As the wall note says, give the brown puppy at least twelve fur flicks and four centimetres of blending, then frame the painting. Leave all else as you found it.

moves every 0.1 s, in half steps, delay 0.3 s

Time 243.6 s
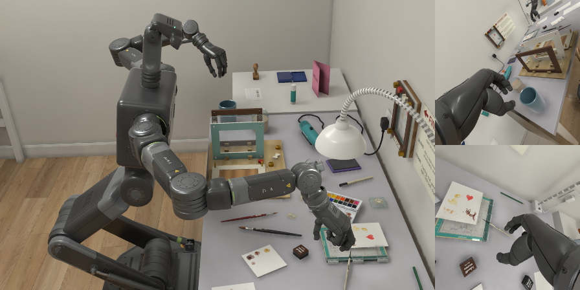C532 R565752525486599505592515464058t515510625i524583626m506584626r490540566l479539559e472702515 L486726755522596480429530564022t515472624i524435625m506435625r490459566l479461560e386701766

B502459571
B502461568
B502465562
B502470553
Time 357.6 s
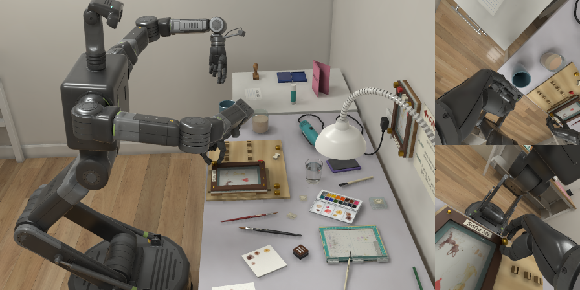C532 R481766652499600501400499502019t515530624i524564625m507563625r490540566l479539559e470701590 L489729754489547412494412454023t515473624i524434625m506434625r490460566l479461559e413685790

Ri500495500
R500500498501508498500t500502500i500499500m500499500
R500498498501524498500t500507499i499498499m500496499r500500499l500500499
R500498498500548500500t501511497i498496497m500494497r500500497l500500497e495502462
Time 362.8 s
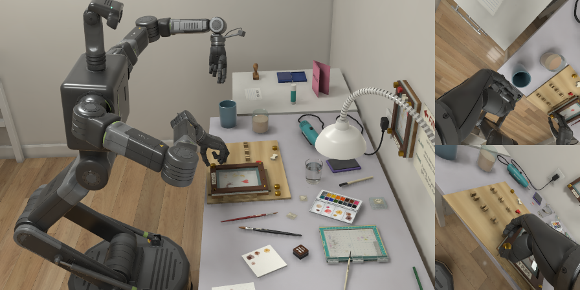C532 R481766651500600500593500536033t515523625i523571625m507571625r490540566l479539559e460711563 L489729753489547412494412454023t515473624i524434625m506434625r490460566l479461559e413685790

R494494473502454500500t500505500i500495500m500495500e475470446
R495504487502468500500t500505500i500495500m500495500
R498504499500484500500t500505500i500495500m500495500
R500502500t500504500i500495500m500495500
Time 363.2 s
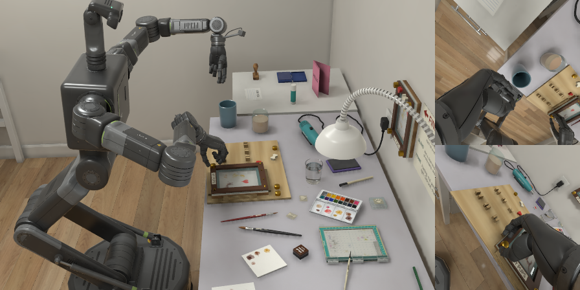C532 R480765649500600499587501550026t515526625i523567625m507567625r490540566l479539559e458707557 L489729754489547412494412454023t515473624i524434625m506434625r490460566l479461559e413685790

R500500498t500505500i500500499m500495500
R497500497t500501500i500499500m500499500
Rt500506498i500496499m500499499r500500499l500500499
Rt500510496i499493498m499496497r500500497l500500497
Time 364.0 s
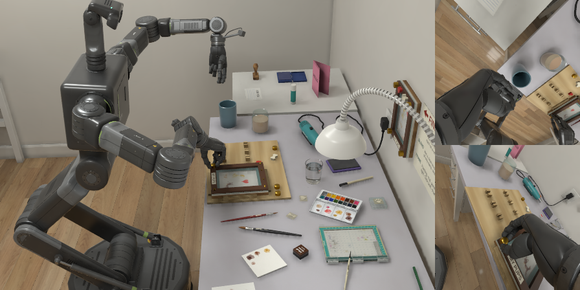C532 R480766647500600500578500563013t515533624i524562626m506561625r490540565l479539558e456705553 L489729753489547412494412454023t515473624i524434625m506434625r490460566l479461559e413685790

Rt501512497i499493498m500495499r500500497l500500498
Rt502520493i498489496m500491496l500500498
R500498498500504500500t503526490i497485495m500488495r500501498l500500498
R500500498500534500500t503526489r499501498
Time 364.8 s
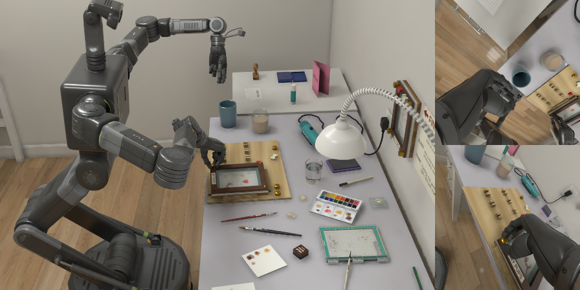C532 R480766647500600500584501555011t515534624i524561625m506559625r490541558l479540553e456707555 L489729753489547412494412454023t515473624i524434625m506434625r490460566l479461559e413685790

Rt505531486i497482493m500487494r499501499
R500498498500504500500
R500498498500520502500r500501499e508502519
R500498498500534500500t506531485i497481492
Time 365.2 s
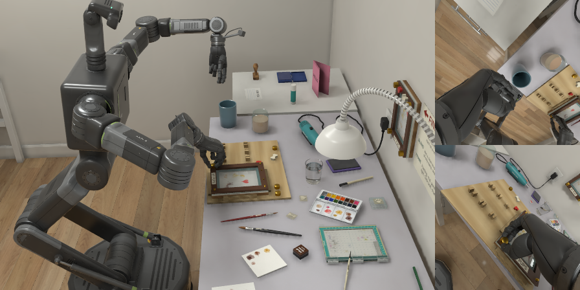C532 R480766647500600500593500536010t514534624i523561626m505558624r490542557l479541551e458711559 L489729753489547412494412454023t515473624i524434625m506434625r490460566l479461559e413685790

R500498498500528500500
Rt506528488i496483493m500490495
Rt507531485i495482492m500488494
hold
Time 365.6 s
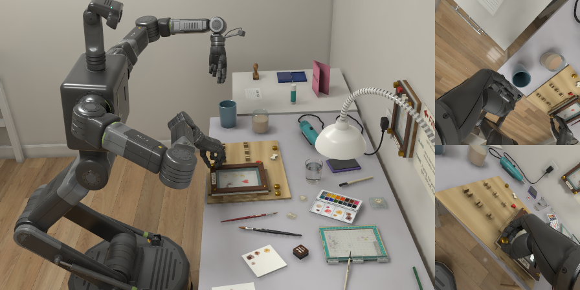C532 R480766647500600500597500524009t513535624i524560626m505557624r490543556l478541551e459711562 L489729753489547412494412454023t515473624i524434625m506434625r490460566l479461559e413685790

R500498498500502500500
R500498498500520500500t507531486
R500498498500534500500
R500498498500528500500
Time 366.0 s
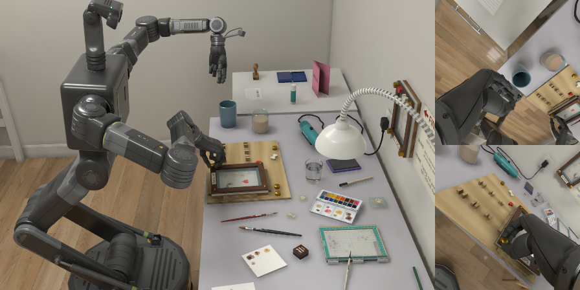C532 R480766647500600500598500519009t513535624i524561625m505557624r490543556l478541551e460712563 L489729753489547412494412454023t515473624i524434625m506434625r490460566l479461559e413685790

hold
R500498498
hold
R500498498500504500500
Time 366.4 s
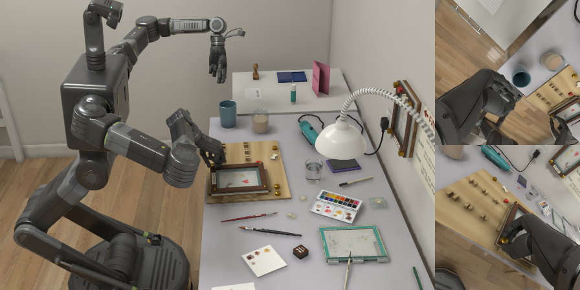C532 R480766647500600500600500504009t513535624i523561625m505557624r490543556l478541551e461715567 L489729753489547412494412454023t515473624i524434625m506434625r490460566l479461559e413685790

R500500498500526500500e509506529
R500498498500544500500t508531486i497480492m501489495
R500498498498536500500
hold
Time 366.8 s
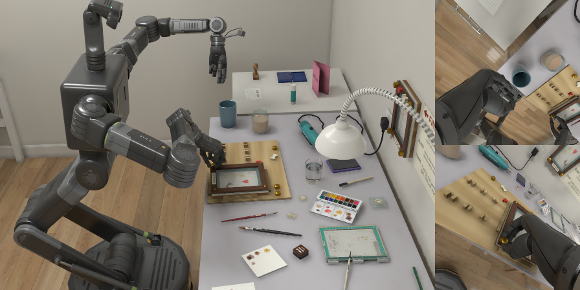C532 R480766647500600500600500501009t513535624i523561625m505557624r490543556l478541551e461715568 L489729753489547412494412454023t515473624i524434625m506434625r490460566l479461559e413685790

hold
hold
R498500500502526500500t509531485i495480491e510498526
R498500500502546500500e519486547
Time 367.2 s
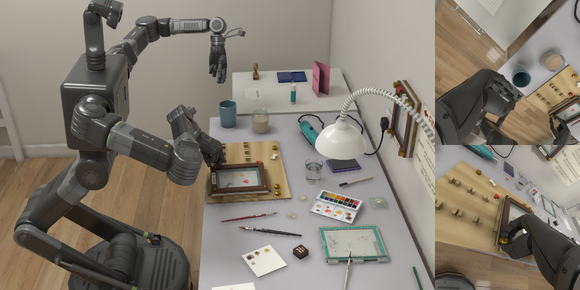C532 R480766647499600499598500479009t513534624i525560625m507558624r490543556l478541551e463717574 L489729754489547412494412454023t515473624i524434625m506434625r490460566l479461559e413685790

R500498500500538500500
hold
Rt512531485m498487494
hold
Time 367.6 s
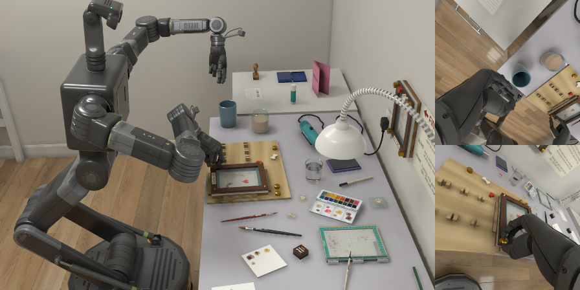C532 R480766647500600500595500468009t513534624i526559625m507558625r490543556l478541551e464716578 L489729753489547412494412454023t515473624i524434625m506434625r490460566l479461559e413685790

R500498498500504500500e504492507
R500500498500526500500e512478526
R500498498500544500500t513532485i493480491e517470545
R500498498500536500500
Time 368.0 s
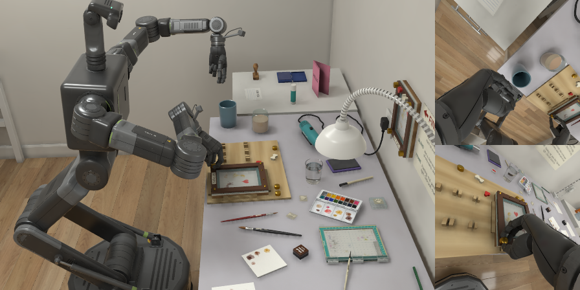C532 R480766647500600500591500458008t513535624i527559625m506558625r490543556l478541551e465716579 L489729753489547412494412454023t515473624i524434625m506434625r490460566l479461559e413685790

R500498498500516500500
hold
Rt514532484m500489494
R500500498500504500500e504492507
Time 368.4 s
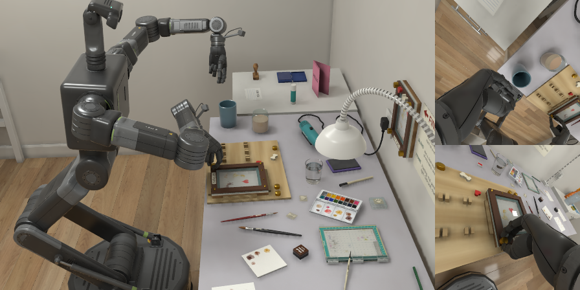C532 R480766648500600500580500440008t513535624i526559625m506557625r490543556l478541551e467712585 L489729754489547412494412454023t515473624i524434625m506434625r490460566l479461559e413685790

R500500498500526500500e510480524
R500498498500546500500e513468538
R501498498500538500500
Re503488514
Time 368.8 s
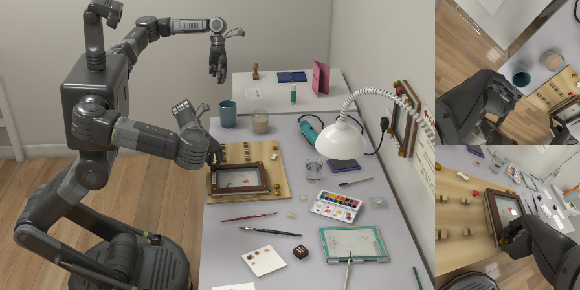C532 R480766648500600500578500438009t514534624i526559625m506557624r490543556l478541551e468712586 L489729753489547412494412454023t515473624i524434625m506434625r490460566l479461559e413685790

hold
Rt515533484i494479490m499490495
Rt512526489i495484493m499492496
Rt504509497i500493498m500499499e503492503
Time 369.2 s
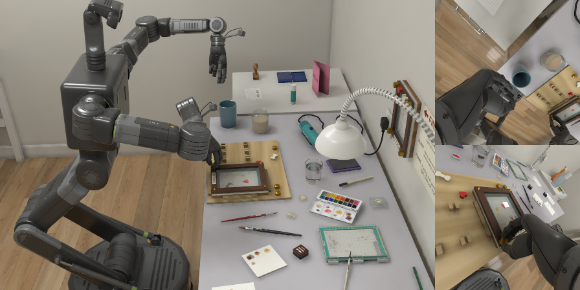C532 R480766648500600500563500422009t514534624i526559625m506557624r490543556l478541551e469707590 L489729754489547412494412454023t515473624i524434625m506434625r490460566l479461559e413685790

Rt496499500i507499500m501507503
R502498500500500502500t493489503i504507502m501509504r500500501l500500501
Rt496488502i503508501m500508502r500499502
Ri501506501m500506501
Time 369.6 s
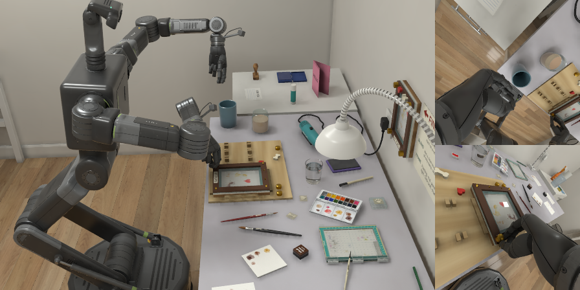C532 R480766647500600500563500422000t520543621i521554623m506550621r490543556l478541551e470706590 L489729753489547412494412454023t515473624i524434625m506434625r490460566l479461559e413685790

Rt500492500i500508500m500508500r500499502l500500501
Rt501493500i499507500m500509500l501497503
Ri499505500r500499506l500499503
R498498499
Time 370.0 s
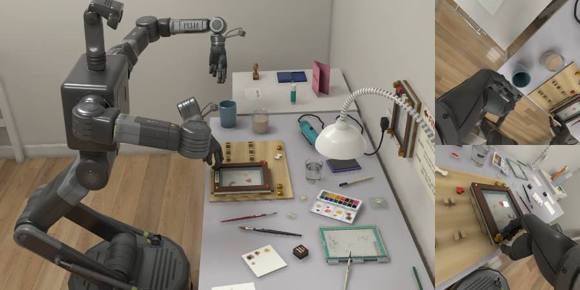C532 R480766647499600500563500422017t514530624i525563625m506561625r490542557l478541552e470706590 L489729753489547412494412454023t515473624i524434625m506434625r490460566l479461559e413685790

Rr500499504l500500502
Rr500500502
Rr500500502l501500502
Rr500500502
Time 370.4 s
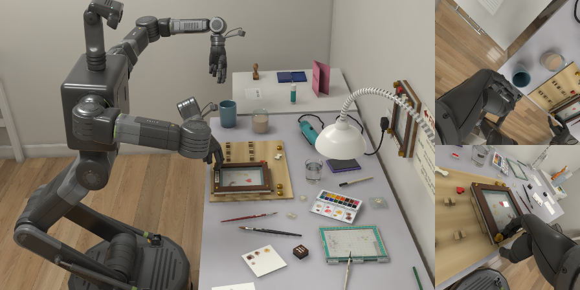C532 R480766647500600500563500422031t515524624i524570625m506570625r490541563l478540555e470706590 L489729753489547412494412454023t515473624i524434625m506434625r490460566l479461559e413685790

Rl500500502
hold
hold
Rl501500501
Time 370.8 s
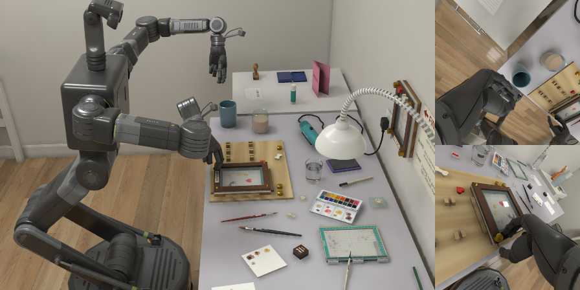C532 R480766647499600500563500422032t515523624i524570625m506570625r490540565l479540557e470706590 L489729753489547412494412454023t515473624i524434625m506434625r490460566l479461559e413685790

hold
hold
R512490507500462500500e507442496
R524484515500422500500e507416478
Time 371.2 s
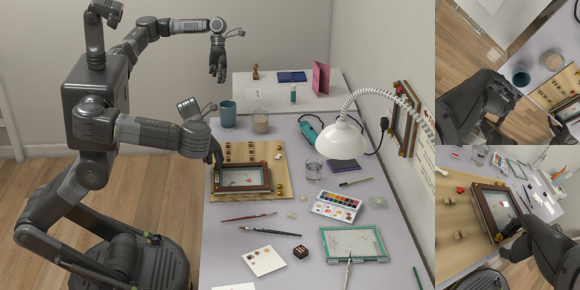C532 R480766647499600500563500422032t515523624i524570625m506570625r490540566l478540559e470706590 L489729753489547412494412454023t515473624i524434625m506434625r490460566l479461559e413685790

R519484510500404498500e499428453
R505494503500402500500e490468428
R498496499502402500500
R497498497502402500500t500502500i499497500m500498500
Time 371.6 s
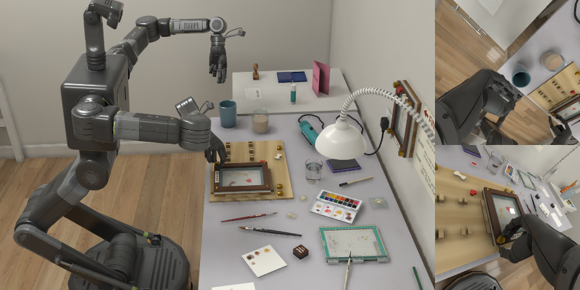C532 R483765649500600500581500441032t515523624i524570625m506570625r490540566l479540559e471697589 L489729754489547412494412454023t515473624i524434625m506434625r490460566l479461559e413685790

R497502497500402500500t500504500i499495500m500496500e473472420
R500504498500404500500i500495500
R498506499502422500500t500503501i500495500m500496501
R500506498502446501500t500503501i500495500m500496501e485484471
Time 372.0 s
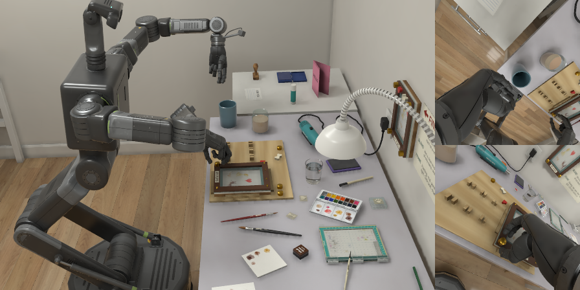C532 R484764650500600500600500508031t515524624i524570625m506570625r490540566l479540559e467691573 L489729753489547412494412454023t515473624i524434625m506434625r490460566l479461559e413685790

R500506498502474501500t500504500i500495500m500495500
Rt500506500i500500499m500494500
Rt500506500i500501500m500494500
R497500497500500500500t500505500i500501500m500500499
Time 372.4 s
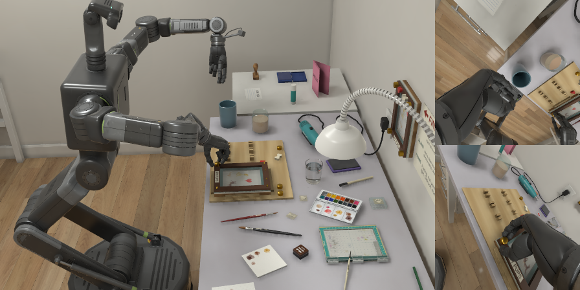C532 R484766650500600499580500560021t515528625i524564626m506565626r490540566l479540559e462686562 L489729753489547412494412454023t515473624i524434625m506434625r490460566l479461559e413685790

Rt500503499i500498500m500498499
Rt500507497i499495498m500495497r500500498l500500499
Rt501511496i499492498m500492497r500500497l500500497
Rt500507498i499495499m500494498
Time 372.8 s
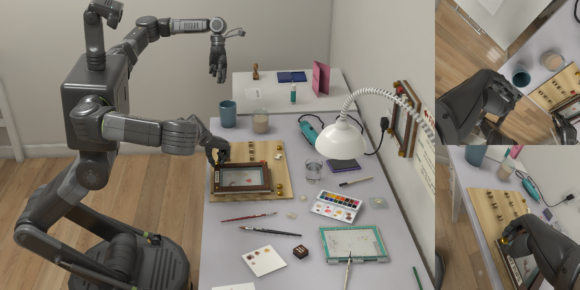C532 R484766650500600500578500563015t515532625i524564626m506561626r490540566l479540559e462686561 L489729754489547412494412454023t515473624i524434625m506434625r490460566l479461559e413685790

Rr500500497l501500498
Rt500507498r500500497l501501498
Rt501511496i499494498m499493497l500500498
Rt502520493i498490497m499489495r500500497l500500498
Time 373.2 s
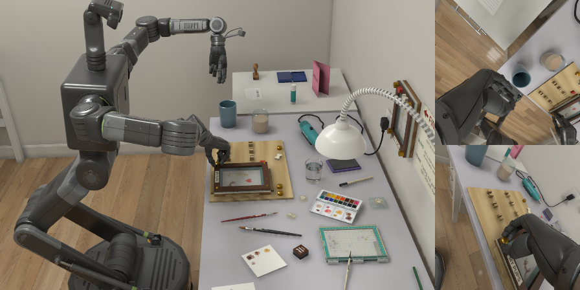C532 R484766650500600500578500563013t515534624i524562625m507560625r490540563l479540557e462686561 L489729753489547412494412454023t515473624i524434625m506434625r490460566l479461559e413685790

R498498499500504500500t502525490i498487496m499486494l500500498
R498498499500524500500t502521492i498489496m500488495r500501497l500501498
R498498499500544500500i498488496m500489495l500501498e512520524
R498498499500536500500i498489496
